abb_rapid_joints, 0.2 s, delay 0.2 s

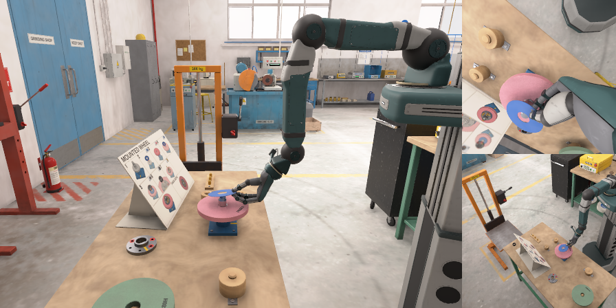R joints -23 76 106 -45 -171, 572 192 137, 94 29 -18, -20 5 -98, 0, tips 16 40 124, 22 52 125, 4 50 125. Torso joints 937. Base. Camera 242 1040 572, 36 -88 -31, -93 -38 0
MoveAbsJ [-22.7,76.3,105.6,-44.8,-171.1], vmax, fine, tool0;
g_MoveTo 0.0;
Set_thumb [15.8,39.6,124.0];
Set_index [21.7,51.7,124.9];
Set_middle [4.0,50.3,125.3];
Set_torso [936.6];
Set_base [0.0,0.0,0.0];

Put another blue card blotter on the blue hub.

MoveAbsJ [-22.8,73.4,101.9,-25.7,-171.3], vmax, fine, tool0;
Set_thumb [16.6,50.1,120.3];
Set_index [20.5,46.1,123.1];
Set_middle [4.6,47.1,123.7];
